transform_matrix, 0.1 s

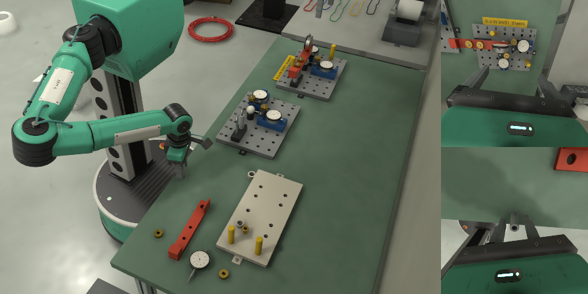R 437 -284 37, 0 0 -100, 37 -93 0, 40. L 551 502 273, 0 0 -100, 0 100 0, 110. Base. Camera 1019 -975 1028, -38 60 -71, 85 53 0
right matrix: 0.929 0.369 0.003 0.437 0.369 -0.929 0.002 -0.284 0.003 -0.001 -1.000 0.037; gripper: 0.040
left matrix: -1.000 -0.001 -0.002 0.551 -0.001 1.000 0.000 0.502 0.002 0.000 -1.000 0.273; gripper: 0.110
base: 0.000 0.000 0.000

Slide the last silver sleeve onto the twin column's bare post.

right matrix: 0.929 0.369 0.003 0.436 0.369 -0.929 0.002 -0.283 0.004 -0.001 -1.000 0.038; gripper: 0.008
left matrix: -1.000 -0.001 -0.002 0.551 -0.001 1.000 -0.001 0.502 0.002 -0.001 -1.000 0.273
